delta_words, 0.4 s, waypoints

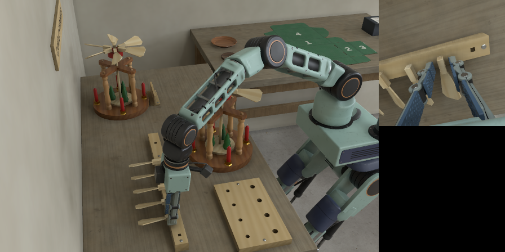R -56 846 781, -10 99 -2, 21 1 -98, 30. Base. Camera 900, 0 58 82, 100 1 0

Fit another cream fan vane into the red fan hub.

R near 1 tipnear 1 close 30 B500500500
